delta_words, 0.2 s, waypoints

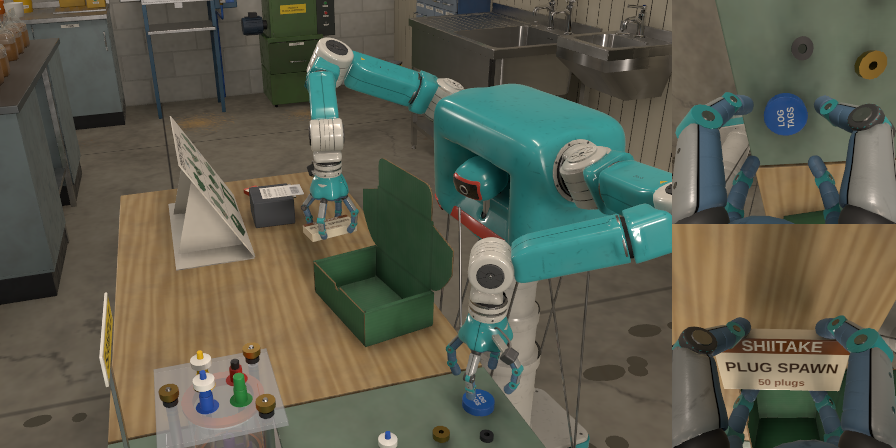R -34 649 1366, 0 100 0, 95 -1 -32, 79, tips 0 -48 123, 46 0 123, 0 45 123, -43 0 123. L 219 716 901, -1 100 0, -55 0 -83, 76, tips 0 45 123, 45 0 123, 0 -45 123, -45 0 123. Base. Camera 777, -1 43 90, 100 3 0

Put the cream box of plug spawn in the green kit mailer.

R right 31 down 1 near 49 tipaway 0 close 15t500508499i486500498m503487498r513500498 L right 0 open 1t500500500i500500500m500500500r499500500 B500500500
